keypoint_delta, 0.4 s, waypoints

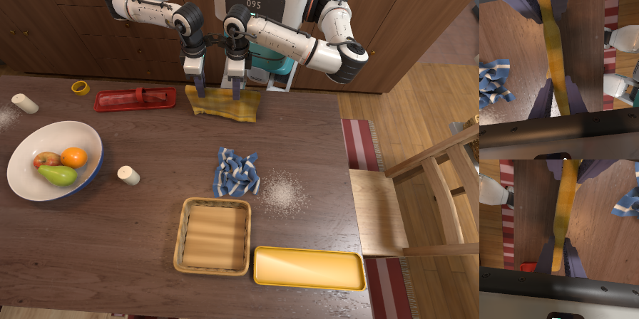R -125 620 564, 0 100 0, -5 0 -100, 18. L -1 620 558, -1 100 0, 5 0 100, 25. Base. Camera 754, 2 90 43, 100 -2 0

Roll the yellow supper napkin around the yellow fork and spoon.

R500491518501500496501501505 L500490517502501497502501506 B500500500
